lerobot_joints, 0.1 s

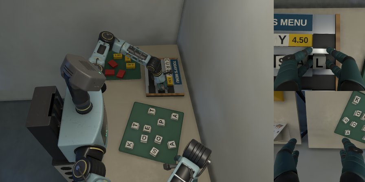R joints 121 60 -96 106 111 -106 -42, 427 -262 302, 0 0 -100, 0 100 0, 112, tips 19 -66 131, 19 66 131, -19 66 131, -19 -66 131. L joints 70 84 -88 112 70 -55 121, 477 383 40, 37 -2 -93, -5 -100 0, 35, tips 19 25 131, 19 -25 131, -19 -23 130, -19 24 130. Torso joints 682. Base. Camera 225 -491 1162, 5 60 -80, 100 -8 0
{"right_j1.pos": 120.7, "right_j2.pos": 59.9, "right_j3.pos": -95.7, "right_j4.pos": 105.7, "right_j5.pos": 110.8, "right_j6.pos": -105.8, "right_j7.pos": -42.1, "right_grip.pos": 100, "right_thumb_x.pos": 18.6, "right_thumb_y.pos": -65.9, "right_thumb_z.pos": 131.1, "right_index_x.pos": 18.6, "right_index_y.pos": 65.8, "right_index_z.pos": 131.2, "right_middle_x.pos": -18.6, "right_middle_y.pos": 65.7, "right_middle_z.pos": 131.2, "right_ring_x.pos": -18.6, "right_ring_y.pos": -65.7, "right_ring_z.pos": 131.2, "left_j1.pos": 70.4, "left_j2.pos": 83.9, "left_j3.pos": -88.5, "left_j4.pos": 111.8, "left_j5.pos": 69.7, "left_j6.pos": -54.6, "left_j7.pos": 121.2, "left_grip.pos": 31, "left_thumb_x.pos": 18.6, "left_thumb_y.pos": 25.4, "left_thumb_z.pos": 131.4, "left_index_x.pos": 18.6, "left_index_y.pos": -25.3, "left_index_z.pos": 131.1, "left_middle_x.pos": -18.6, "left_middle_y.pos": -23.2, "left_middle_z.pos": 130.1, "left_ring_x.pos": -18.6, "left_ring_y.pos": 23.6, "left_ring_z.pos": 130.2, "t1.pos": 682.3, "forward.pos": 0.0, "left.pos": 0.0, "turn_left.pos": 0.0}

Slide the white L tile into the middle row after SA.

{"right_j1.pos": 120.7, "right_j2.pos": 59.9, "right_j3.pos": -95.7, "right_j4.pos": 105.7, "right_j5.pos": 110.8, "right_j6.pos": -105.8, "right_j7.pos": -42.1, "right_grip.pos": 100, "right_thumb_x.pos": 18.6, "right_thumb_y.pos": -65.8, "right_thumb_z.pos": 131.2, "right_index_x.pos": 18.6, "right_index_y.pos": 65.7, "right_index_z.pos": 131.2, "right_middle_x.pos": -18.6, "right_middle_y.pos": 65.7, "right_middle_z.pos": 131.2, "right_ring_x.pos": -18.6, "right_ring_y.pos": -65.7, "right_ring_z.pos": 131.2, "left_j1.pos": 70.0, "left_j2.pos": 85.8, "left_j3.pos": -87.9, "left_j4.pos": 107.5, "left_j5.pos": 74.1, "left_j6.pos": -52.7, "left_j7.pos": 113.8, "left_grip.pos": 32, "left_thumb_x.pos": 18.6, "left_thumb_y.pos": 25.7, "left_thumb_z.pos": 131.4, "left_index_x.pos": 18.6, "left_index_y.pos": -25.9, "left_index_z.pos": 131.1, "left_middle_x.pos": -18.6, "left_middle_y.pos": -10.8, "left_middle_z.pos": 126.7, "left_ring_x.pos": -18.6, "left_ring_y.pos": 10.9, "left_ring_z.pos": 126.4, "t1.pos": 682.3, "forward.pos": 0.0, "left.pos": 0.0, "turn_left.pos": 0.0}
